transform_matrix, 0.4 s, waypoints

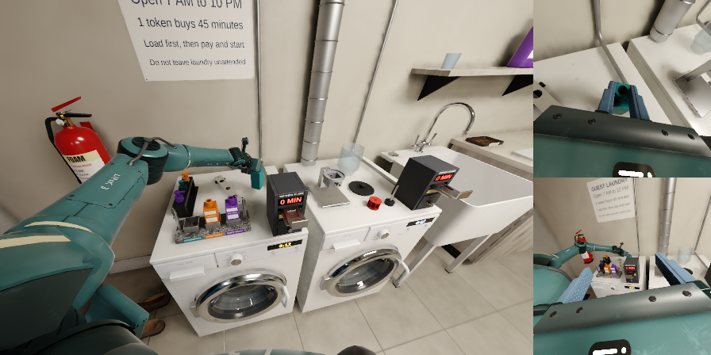R 249 -243 536, 59 80 -7, 81 -59 6, 110. L 738 379 167, 80 2 -61, 2 -100 0, 23. Base. Head 25 34. Camera 109 36 593, 75 35 -56, 42 -91 0
right matrix: -0.010 0.806 0.591 0.249 0.092 -0.588 0.803 -0.243 0.996 0.063 -0.068 0.536; gripper: 0.110
left matrix: 0.606 0.020 0.795 0.738 0.010 -1.000 0.018 0.379 0.796 -0.003 -0.606 0.167; gripper: 0.023
base: 0.000 0.000 0.000
head: 0.435 0.600

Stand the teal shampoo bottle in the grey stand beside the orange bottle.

right matrix: -0.009 0.806 0.591 0.250 0.094 -0.588 0.804 -0.241 0.996 0.063 -0.070 0.536
left matrix: 0.605 0.020 0.796 0.738 0.011 -1.000 0.016 0.381 0.796 -0.001 -0.606 0.167; gripper: 0.012
base: -0.021 -0.016 0.000
head: 0.432 0.600
